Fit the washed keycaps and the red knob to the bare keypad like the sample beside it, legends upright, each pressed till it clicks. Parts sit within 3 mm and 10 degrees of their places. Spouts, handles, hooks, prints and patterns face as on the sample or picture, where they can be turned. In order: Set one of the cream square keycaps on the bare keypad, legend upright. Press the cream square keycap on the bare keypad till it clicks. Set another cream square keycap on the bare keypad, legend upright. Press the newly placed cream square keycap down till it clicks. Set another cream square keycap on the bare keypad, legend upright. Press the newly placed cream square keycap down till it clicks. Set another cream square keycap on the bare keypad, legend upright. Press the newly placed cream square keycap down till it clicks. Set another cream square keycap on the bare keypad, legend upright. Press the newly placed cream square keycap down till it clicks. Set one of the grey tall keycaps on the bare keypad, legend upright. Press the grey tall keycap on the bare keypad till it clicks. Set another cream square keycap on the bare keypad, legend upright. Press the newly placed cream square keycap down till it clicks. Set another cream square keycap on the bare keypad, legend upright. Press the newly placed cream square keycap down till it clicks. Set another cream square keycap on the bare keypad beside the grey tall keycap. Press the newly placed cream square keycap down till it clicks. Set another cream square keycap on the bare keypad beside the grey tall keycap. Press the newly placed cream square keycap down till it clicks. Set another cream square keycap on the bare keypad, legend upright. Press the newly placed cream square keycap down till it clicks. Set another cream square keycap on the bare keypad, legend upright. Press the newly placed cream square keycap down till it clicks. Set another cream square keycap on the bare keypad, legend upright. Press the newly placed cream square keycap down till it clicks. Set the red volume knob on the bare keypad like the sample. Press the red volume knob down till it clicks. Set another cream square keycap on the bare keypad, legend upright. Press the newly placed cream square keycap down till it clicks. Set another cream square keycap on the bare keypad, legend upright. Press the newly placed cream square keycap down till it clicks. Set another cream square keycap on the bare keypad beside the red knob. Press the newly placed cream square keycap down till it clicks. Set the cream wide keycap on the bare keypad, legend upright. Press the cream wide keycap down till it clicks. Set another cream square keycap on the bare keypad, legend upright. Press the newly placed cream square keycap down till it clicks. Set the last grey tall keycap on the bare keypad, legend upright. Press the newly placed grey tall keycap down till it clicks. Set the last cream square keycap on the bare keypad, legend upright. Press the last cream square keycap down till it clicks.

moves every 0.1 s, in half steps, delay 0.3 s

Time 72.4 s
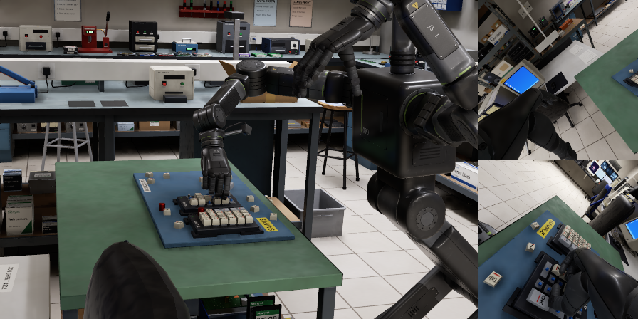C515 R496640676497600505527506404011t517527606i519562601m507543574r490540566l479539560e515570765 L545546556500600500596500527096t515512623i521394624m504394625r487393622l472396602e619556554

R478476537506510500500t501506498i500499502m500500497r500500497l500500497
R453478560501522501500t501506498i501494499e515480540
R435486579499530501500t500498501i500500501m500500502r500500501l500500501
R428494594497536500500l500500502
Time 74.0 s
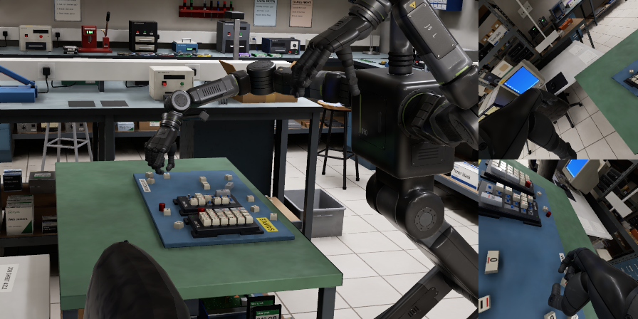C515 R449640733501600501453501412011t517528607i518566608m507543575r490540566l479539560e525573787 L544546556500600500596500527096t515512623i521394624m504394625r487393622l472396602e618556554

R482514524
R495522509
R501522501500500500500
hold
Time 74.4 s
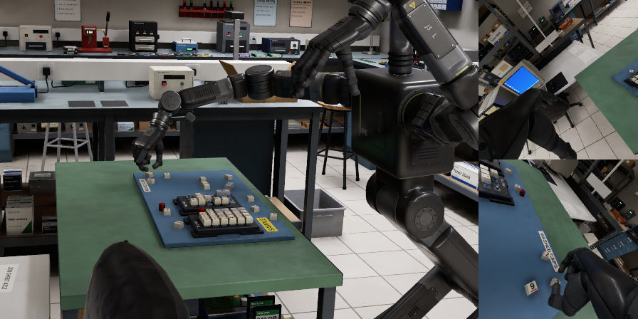C515 R439642744500600500439500420011t517528607i518566608m507543575r490540566l479539560e524576785 L544547556500600500596500527096t515512623i521394624m504394625r487393622l472396602e618556554

hold
hold
Rt500503500i500497500
Rt500505500i500495500
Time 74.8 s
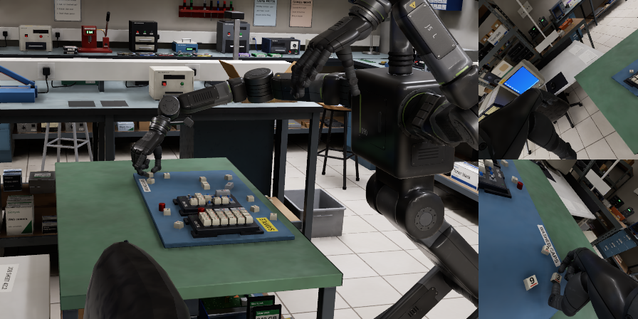C515 R439646745500600500439500421011t517528607i518566608m507543575r490540566l479539560e524578785 L544546556500600500596500527096t515512623i521394624m504394625r487393622l472396602e618556554

Ri501495500
Ri501495500
Ri501495500
Rt500498499i500499499
R501500501t500500498i500497497m500500498r500500499l500500499
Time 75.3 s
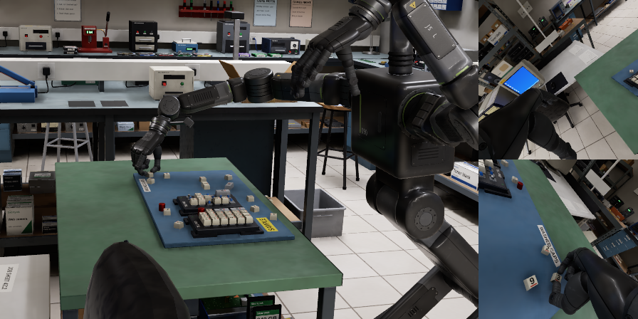C515 R439646745500600500439500421005t517532607i518561608m507543575r490540566l479539560e524578785 L544546556500600500596500527096t515512623i521394624m504394625r487393622l472396602e619556554

Rt501504497i501496496m500500497r500500497l501500497
Rt501505498i501495498m500500497
R503494500t501506498i501494498m500500497r500500497
R505490494500502500500t500505498m500500497r500500497l501500497
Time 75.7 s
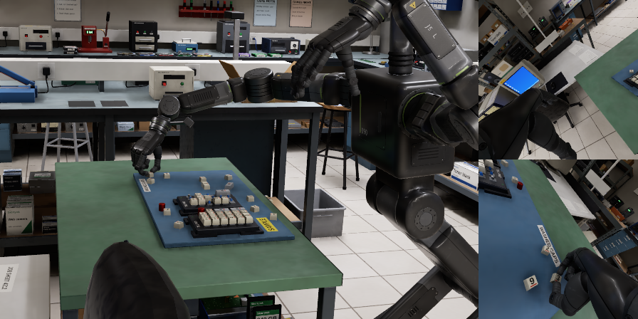C515 R439646745500600500439500421006t517531606i518559607m507543574r490540565l479539559e524578785 L544546556500600500596500527096t515512623i521394624m504394625r487393622l472396602e618556554

R519482479500506500500t500506497i501493497m500500497
R537476461500512500500m500500497r500500497
R560474438500520500500m500500497r499500497l500500498e520448531
R576474420500524500500e521432524
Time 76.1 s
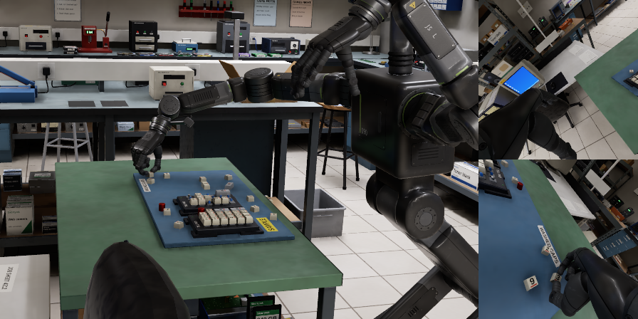C515 R439645744500600500439500421005t518532606i518560608m507543570r491540562l480539555e524577786 L544547556500600500596500527096t515512623i521394624m504394625r487393622l472396602e618556554

R581478414500526500500m500500497r500501497l500501498
R583482413499526499500e504450498
R582486410499526499500e501484499
R584484409499528499500m500501498r499501499l500501499e494502492
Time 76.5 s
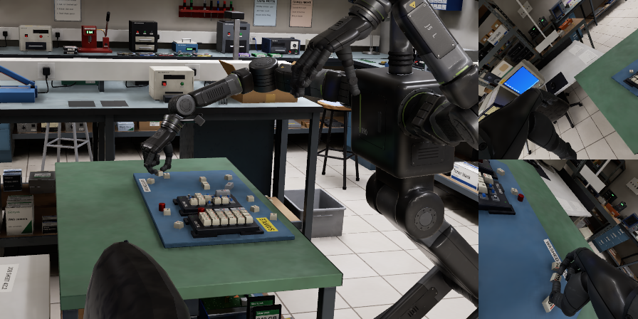C515 R452640731500600501428500430004t518532606i518560608m507543566r490540559l479539553e528565791 L544546556500600500596500527096t515512623i521394624m504394625r487393622l472396602e619556554

R585482407499530501500e485498478
R588482404499530501500e474494461
R588484404499530499500m500501499r500502499l500501499e464492438
R585484404499530499500e459492423
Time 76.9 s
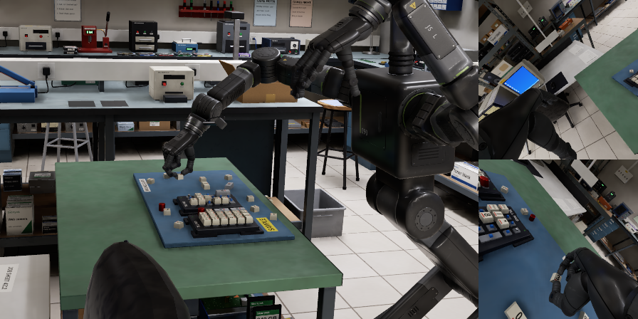C515 R468637713500600500417500445005t518532606i518560608m507544564r490541557l479541552e527562789 L544546556500600500596500527096t515512623i521394624m504394625r487393622l472396602e619556554

R581486412500528500500e460492419
R575492422500526500500e462498413
R552500444499518499500e474498426
R532518470499510499500e483508456
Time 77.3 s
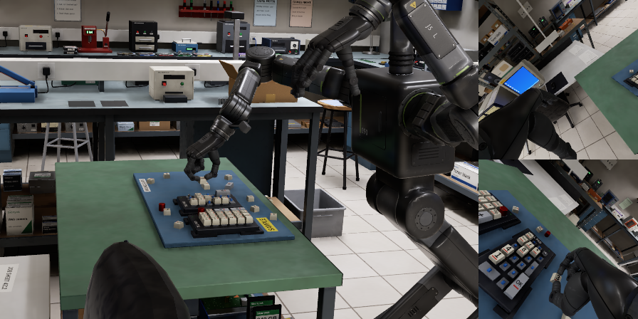C515 R486634693500600500407500463005t518532606i518560608m507545562r490543556l478542551e519561775 L544547556500600500596500527096t515512623i521394624m504394625r487393622l472396602e619556554

R512514489
R506510500
R501498501500500500500
R501498501
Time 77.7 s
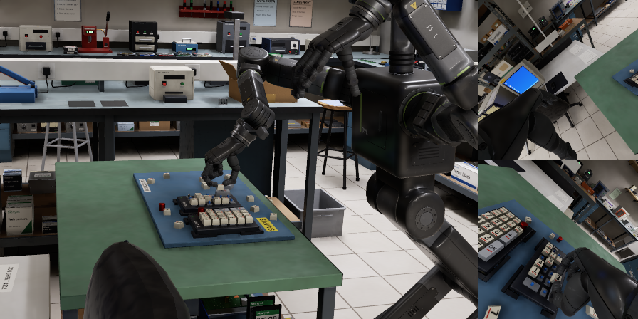C515 R496636683500600500404500473005t518532606i518560608m507545562r490543556l478542551e515562765 L544547556500600500596500527096t515512623i521394624m504394625r487393622l472396602e618556554

hold
R500502503t500504498i501495498
R500514503500498500500t500501500i500499500
R499522504500496500500t500499500i500501500
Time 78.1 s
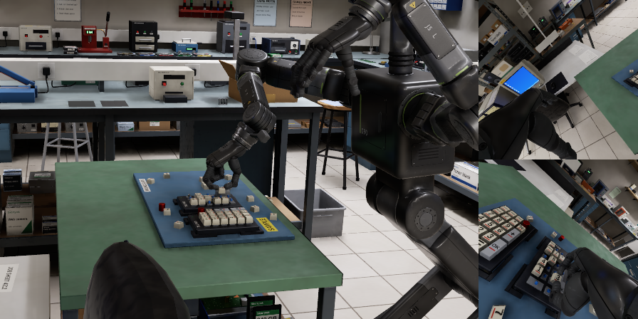C515 R496636682500600500404500474005t518532606i518560608m507545562r490543556l478542551e515561764 L544546556500600500596500527096t515512623i521394624m504394625r487393622l472396602e618556554

R500516503500496500500t500498500i500502500
Rt500497500i500503500
Rt500496500i499505500m500500501r500500501l500500501
R503492503t499495500i499506500m500499505r500499502l500499501
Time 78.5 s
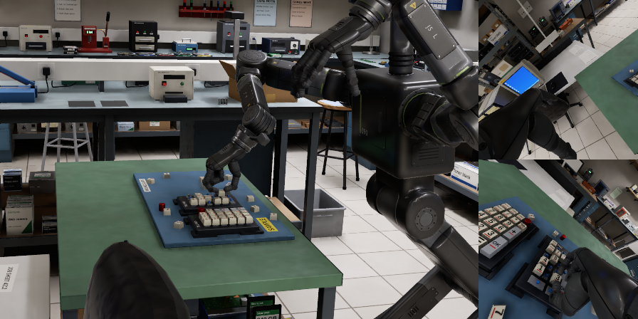C515 R496639683500600500404500472006t518532607i518560608m507545562r490543556l478542551e515564764 L544547556500600500596500527096t515512623i521394624m504394625r487393622l472396602e618556554

R507478507500500497500t499497500i499505499m500499506r500498506l501498505
R516472509500500494500m500500506r500499504l501497505
R528482514502500491500m500500506r500497504l501499506
R534498516504500490500m500499505r500498503
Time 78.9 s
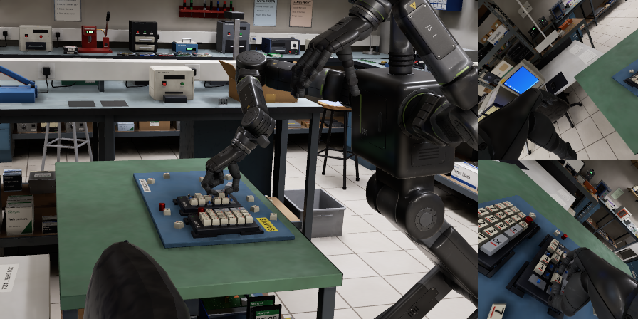C515 R496639683500600500404500471014t518527606i517566608m507545565r490542557l478541551e515563765 L544547556500600500596500527096t515512623i521394624m504394625r487393622l472396602e618556554

R522506511m500499504r500498503l500500503
R509512505501500496500r500500502
R500522503r500500502
R500530503r500501501l500500501e496510489
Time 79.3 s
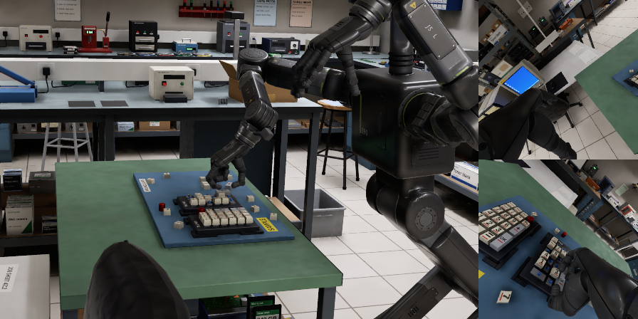C515 R501637685506600502404506472015t517526607i517568608m507544572r490539563l479539558e516562767 L544547556500600500596500527096t515512623i521394624m504394625r487393622l472396602e618556554

R503536503500500497500r500501501e496514489
R504540504i499502504r500501501
R507538504i499503506
R499500501500500500500t500499500i498506508
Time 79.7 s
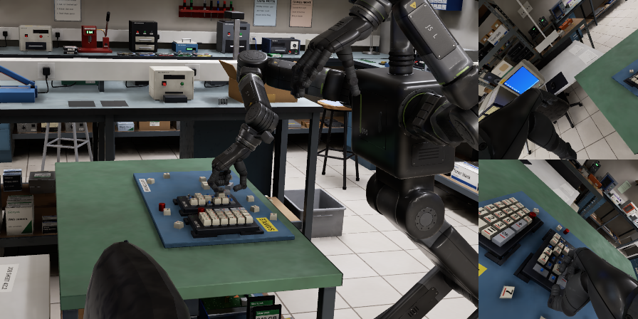C515 R501639685506600501404506472013t517526607i518566604m507543574r490539565l479539559e516563766 L545546556500600500596500527096t515512623i521394624m504394625r487393622l472396602e619556554

Ri498508510
Ri498509508
Ri498510506
Ri498511506
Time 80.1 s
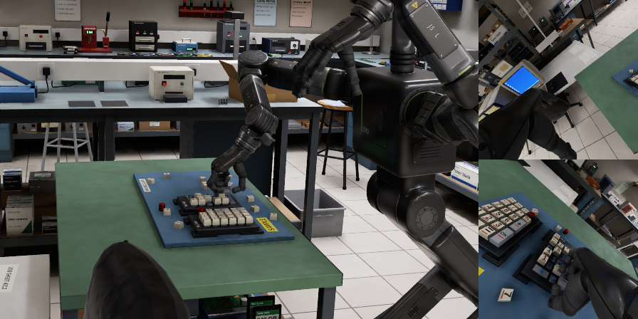C515 R500639685504600500404504472013t517526607i518564606m507543574r490540566l478539560e516563767 L545547556500600500596500527096t515512623i521394624m504394625r487393622l472396602e619556554

R499508501i498511505
R499506501i498512505
hold
R499504504i498512505
